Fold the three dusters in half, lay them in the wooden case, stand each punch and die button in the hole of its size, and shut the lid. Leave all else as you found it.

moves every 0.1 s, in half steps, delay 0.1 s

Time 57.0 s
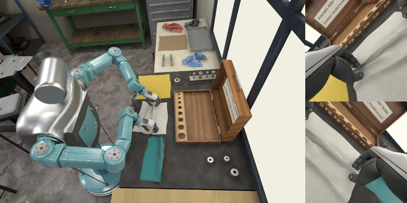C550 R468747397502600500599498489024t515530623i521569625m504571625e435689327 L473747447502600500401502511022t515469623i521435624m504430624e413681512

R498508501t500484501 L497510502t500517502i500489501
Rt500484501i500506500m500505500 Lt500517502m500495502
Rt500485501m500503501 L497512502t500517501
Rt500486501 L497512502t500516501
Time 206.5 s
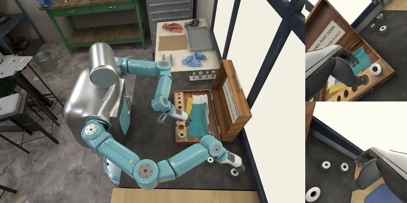C550 R565722325500600499595500468059t515510624i521584625m504584625e474672304 L516724390501600502400501503039t516479624i521426625m504424625e496681463

R511504498 L514472577500490500500t499504501i500498501m500500501e503458570
R511504498502500499500 L514476577500490500500e497464569
R511504498 L516480576498492501500e492482568
R510504501 L518484575498490501500t500501500i500501500m500502500e488492570
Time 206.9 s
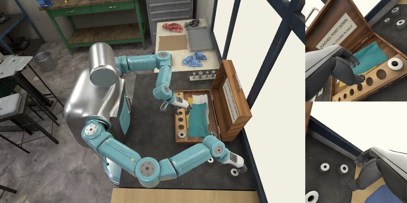C550 R568722325500600500595500468058t515510624i521583625m504584625e476672306 L519718406501600501400501496037t515478624i521427626m504426625e497675479

R509504499 L519488576500490500500t500499500e485494565
R508504497 L520492578503490501500e482496564
R508504497 L519494581501490502500e477496567
R507506500 L520494582500490500500
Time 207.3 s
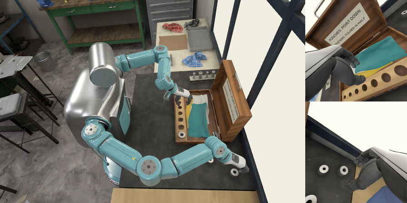C550 R570723325500600500595500468058t515510624i521583625m504584625e477672308 L523715422500600500401500489036t515479624i521428626m504427625e493673493

R507506500 L523492583500490500500
R506506498 L526494583500490500500
R506508498 L526496583500490500500
R506508501 L527494582502490499500
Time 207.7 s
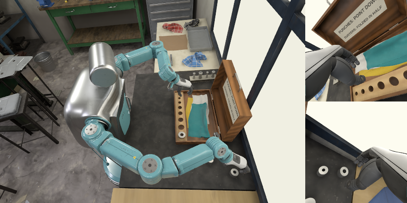C550 R571724325500600500595500468058t515510624i521583625m504584625e478673309 L528714440500600500402500482036t515479625i521428626m504428625e487673507

R506508501 L529494581502490499500e465492549
R506508498 L530496579500490500500e466490543
R506508498 L531496577500488500500
R504508499 L534498574500488500500
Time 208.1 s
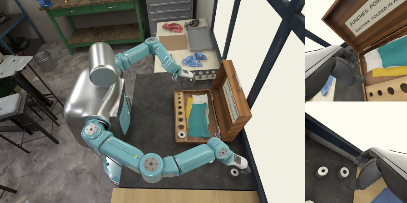C550 R572726325500600500595500468058t515510624i521583625m504584625e479674311 L534713457500600500403500475036t515479625i521428626m504428625e480672518

R504510499 L536498570500490500500
R504510499 L535498565500490500500
R504510499 L536498563500490500500
R504510499 L540500558502490499500
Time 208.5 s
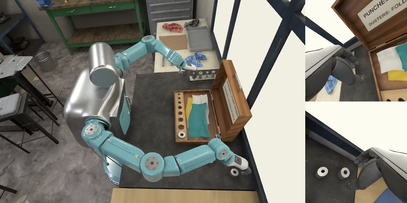C550 R573728325500600500595500468058t515510624i521583625m504584625e479675312 L541712472500600500406500467036t515479625i521428626m504428625e474672524

R504510499 L544500553502490499500
R504512499 L551502548500490500500
R504514499 L556504545500490500500e513496487
R504514499 L562508543502490499500e519496481
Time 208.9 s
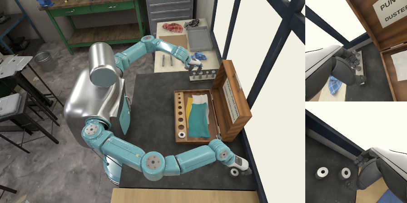C550 R574730324500600500595500468058t515510624i521583625m504584625e480676313 L550713484500600500408500461036t515479625i521428626m504428625e474673524

R504514499 L569508541501492497500e526498474
R503516498 L574510537499492498500
R504516499 L578512535500490500500
R503514501 L577512531502490499500
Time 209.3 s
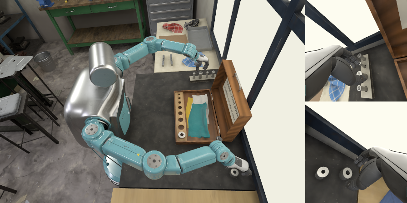C550 R575733324500600500595500468058t515510624i521583625m504584625e481678315 L564714493500600500411500455036t515479625i521428626m504428625e479672519

R502514499 L571512525501492497500
R502512499 L558510519501494497500
R503510501 L544506512502496499500
L528504506
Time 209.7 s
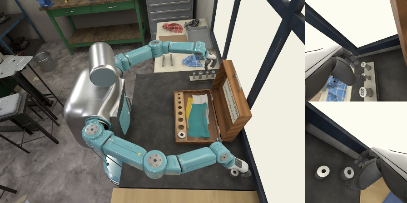C550 R576736324500600500595500468058t515510624i521583625m504584625e481679316 L579717498500600500414499449036t515479625i521428626m504428625e487673507

R500502500
L503500501
hold
hold
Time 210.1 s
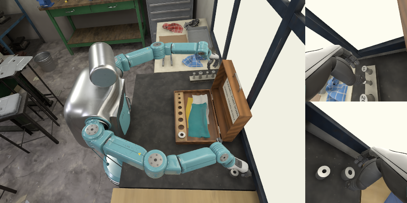C550 R576737324500600500595500468058t515510624i521583625m504584625e481679316 L583717499500600500414500448036t515479625i521428626m504428625e490673502

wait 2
R500508500t501503500i500498500m500499500
R500516500t501507500i500496500m500498500
R500520500t500502500i500499500m500499500
R500520500t500499500
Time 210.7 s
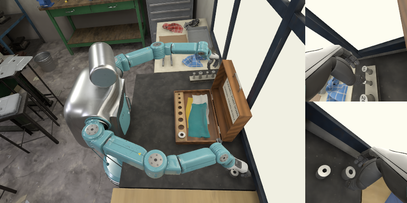C550 R576738324500600500595500468055t515512624i521582625m504583625e481680317 L583717499500600500414500449036t515479625i521428626m504428625e490673502

R499520498500502500500
R501518497
R502510499
hold
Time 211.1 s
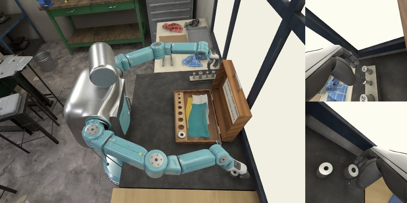C550 R576743324500600500594500467055t515512624i521582625m504582625e482682318 L583717499500600500414500449036t515479625i521428626m504428625e490673502

hold
hold
Rt500505500i500495500m500495500
hold
Rt500505500i500495500m500495500
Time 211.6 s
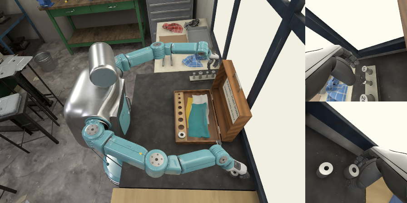C550 R576743324500600500594500467051t515514624i521579625m504580626e482682318 L583717499500600500414500448036t515479625i521428626m504428625e490673502

Rt500504500i500495500m500495500
Rt500504500i500495500m500495500
Rt500504500i500495500m500495500
Rt500504500i500499500m500495500
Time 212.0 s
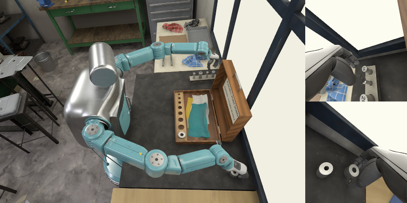C550 R576743324500600500594500467040t515519624i521574626m504574626e482682318 L583717499500600500414500449036t515479625i521428626m504428625e490673502

Rt500504500m500495500
Rt500504500m500495500
Rt500504500m500499500
Rt500504500
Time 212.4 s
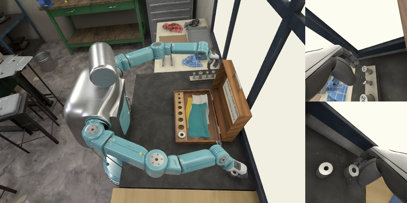C550 R576743324500600500594500467033t515523624i521574626m504569626e482682318 L583717499500600500414500449036t515479625i521428626m504428625e490673502

Rt500502499i500498499m500498499
Rt500506499i500495499m500495499
Rt500510498i500492499m500494498
Rt501512497i500492499m500494498
Rt501513497i499492498
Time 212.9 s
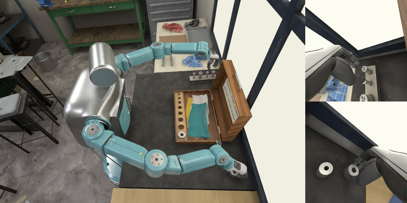C550 R576743324500600500594500467029t515525624i521572625m504568625e482682318 L583717499500600500414500449036t515479625i521428626m504428625e490673502

Rt501513497i499491499m501494499
Rt501513497
Ri500491498
Rt501515497m500495498
Rt501515496
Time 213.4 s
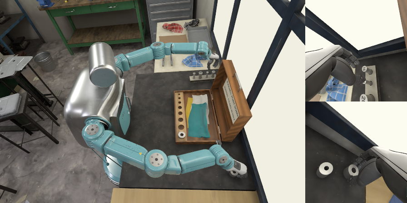C550 R576743324500600500594500467029t515525624i521571625m504567626e482682318 L583717499500600500414500449036t515479625i521428626m504428625e490673502

R500498500t501516496i499491498m500495498
R500488500
R500474500i499490498
R498456501500498500500t501517496m501494498
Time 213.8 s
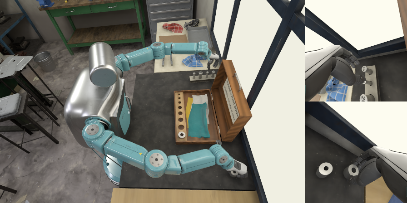C550 R576742324500600500594500467028t515525624i521571625m504567625e482682318 L583717499500600500414500449036t515479625i521428626m504428625e490673502

R497444502t502518495i499489497
R487448506500492500500
R475456514500484500500
R456464524500478500500
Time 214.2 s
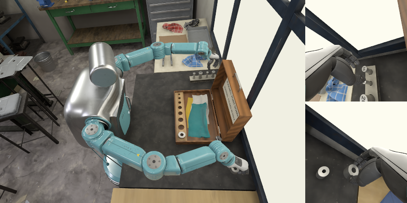C550 R574732325500600500596500471028t516525624i521571625m504567625e480677314 L583717499500600500414500449036t515479625i521428626m504428625e490673502

R440468537500474500500
R430478543501474502500
R432484546501474502500
R441488548501474502500
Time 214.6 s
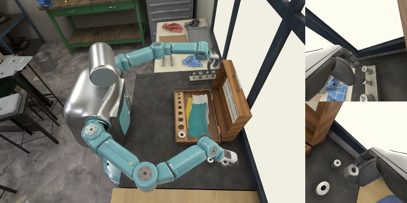C550 R562726333500600500599500489028t516525624i521571625m504567625e473674302 L583717499500600500414500449036t515479625i521428626m504428625e490673502

R449492550501474502500
R453496552501474502500
R455498556500474500500
R457498559500474500500
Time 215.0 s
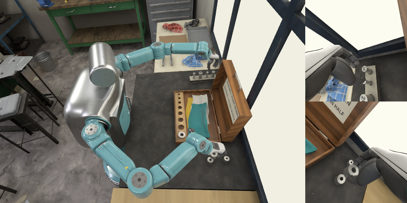C550 R551725343500600500600500508028t516525624i521571625m504567625e468673297 L583717499500600500414500449036t515479625i521428626m504428625e490673502

R458496563501474502500
R459496562501474502500
R461496561500474500500
R462498563500474500500
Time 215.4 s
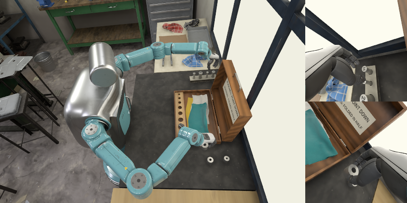C550 R542724356500600500596500527028t516525624i521571625m504567625e468674296 L583717499500600500414500448036t515479625i521428626m504428625e490673502

R462498563501476502500
R464498559501476502500
R465498556500474500500
R466498553500474500500
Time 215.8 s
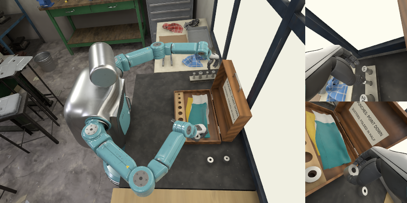C550 R534724369500600500590500544028t516525624i521571625m504567625e469674298 L583717499500600500414500448036t515479625i521428626m504428625e490673502

R466498551500474500500
R467500548501474502500
R466502546501474502500
R468504542500474500500e510496512
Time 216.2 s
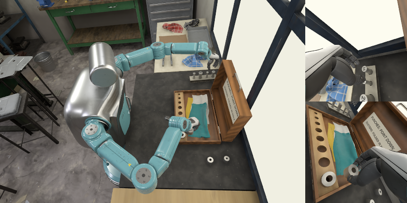C550 R527724380500600500580501560028t516525624i521571625m504567625e472674301 L583717499500600500414500449036t515479625i521428626m504428625e490673502

R469506544502474499500
R471506543502476499500
R472508537501476502500t500518495
R474506534501476502500
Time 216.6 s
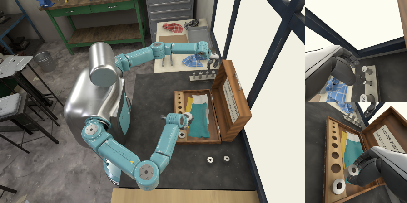C550 R521726389500600500567500574028t516525624i521571625m504567625e474675304 L583717499500600500414500449036t515479625i521428626m504428625e490673502

R478506529500480500500
R484504523500486500500
R489502517500490500500
R495500508500494500500
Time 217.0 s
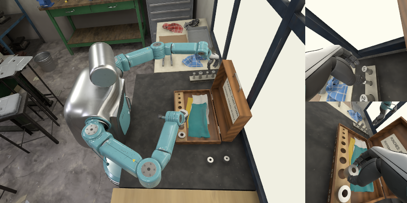C550 R516727394500600500557500582028t515525624i521571625m504567625e476676306 L583717499500600500414500448036t515479625i521428626m504428625e490673502

hold
hold
R500502500
R501508502
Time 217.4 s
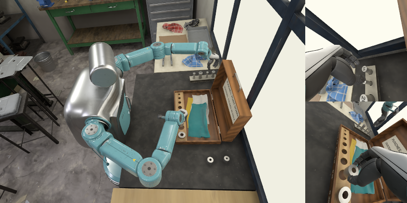C550 R516727395500600500555500583028t515525624i521571625m504567625e476676307 L583717499500600500414500449036t515479625i521428626m504428625e490673502

R502512503
R503516505
R502520503501500497500
R501522502
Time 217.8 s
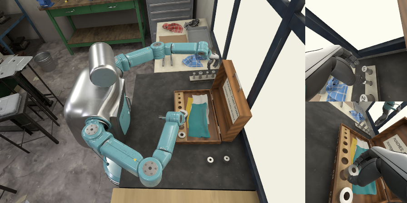C550 R517730396500600500555500583028t515525624i521571625m504567625e477677308 L583717499500600500414500448036t515479625i521428626m504428625e490673502

R498522501
R500520500
R500514500
R500508500
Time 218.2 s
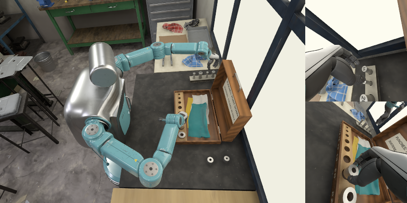C550 R517735396501600500555499583028t515525624i521571625m504567625e476680308 L583717499500600500414500449036t515479625i521428626m504428625e490673502

R500504500
hold
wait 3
R498502501
R498504501t502518495i500489498m500494498
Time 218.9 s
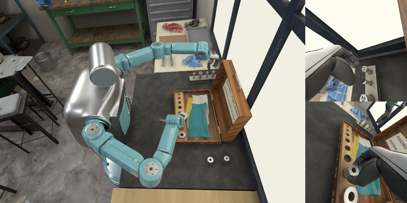C550 R517736396501600500555499583028t515525624i521571625m504567625e476681308 L583717499500600500414500449036t515479625i521428626m504428625e490673502

R500506500
R500504500
R500504500
R500504500
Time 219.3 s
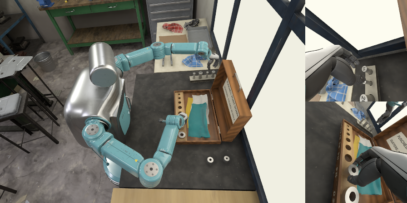C550 R517737396501600500555499583028t515525624i522571625m504567625e476681308 L583717499500600500414500449036t515479625i521428626m504428625e490673502

R500506500
R500506500
R500506500
R500504500
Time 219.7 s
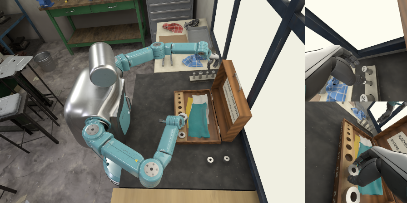C550 R517739396501600500555499583028t515526624i522571625m504567625e476682308 L583717499500600500414500449036t515479625i521428626m504428625e490673502

R500504500
R500506500
R499506498
R499504498
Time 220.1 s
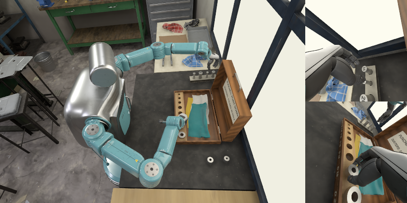C550 R517740396501600500555499583028t515526624i522571625m504567625e476683308 L583717499500600500414500449036t515479625i521428626m504428625e490673502

R498504501
R500504500
hold
hold
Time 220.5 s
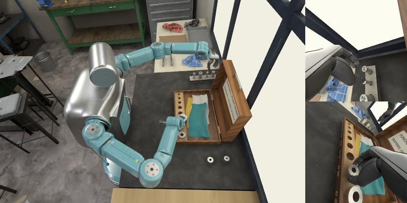C550 R517741396501600500555499583028t515526624i522571626m504567625e476683308 L583717499500600500414500449036t515479625i521428626m504428625e490673502

R498502501t502513497i499491498m500495499
Rt501505499i500497499m500498499
Rt500499500i500501500m500501500
Rt500499500i500501500m500501500
Rt500498500i500502500m500502500
Rt500498500i500502500m500502500
Rt500495500i500505500m500506500
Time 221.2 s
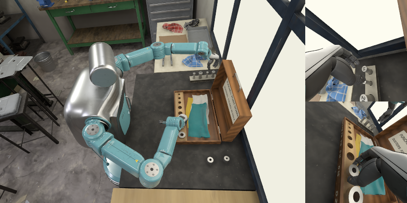C550 R517741396501600500555499583032t515523624i522573625m503569626e476683308 L583717499500600500414500449036t515479625i521428626m504428625e490673502

Rt501495500i500503500m501507500
Rt501495500i499500500
Rt501496500
hold
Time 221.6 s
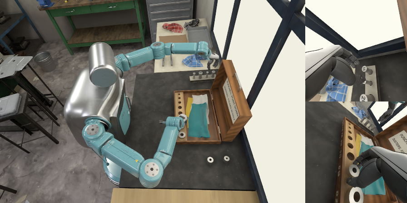C550 R516741396501600500555499583042t515519624i522577625m504575626e476683309 L583717499500600500414500449036t515479625i521428626m504428625e490673502

R502496499t500499500i500499500
R502490499t500501500m500499500
R500480500t500504500i500498500
R500470500t500505500i500497500m500498500
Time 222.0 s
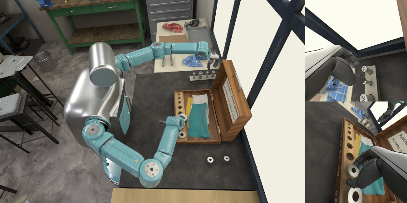C550 R517740396501600500555499583042t515517624i521575625m504576626e476683308 L583717499500600500414500449036t515479625i521428626m504428625e490673502

R501462497t500502500i500499500m500500499
R506456494500502500500t500496500i500504500m500503500
R511462483500510500500t500493500i500507500m500505500
R518472469500520500500i500506500m500505500
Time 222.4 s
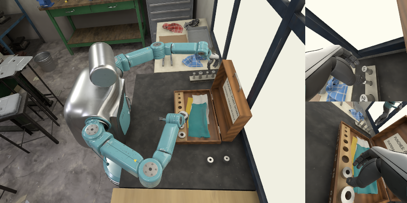C550 R517732395501600500557499582042t515518624i521575625m504577625e476679307 L583717499500600500414500449036t515479625i521428626m504428625e490673502

R529480450501526502500
R537486433499526503500m500501500e478482469
R542490422498526501500
R544490421500526500500
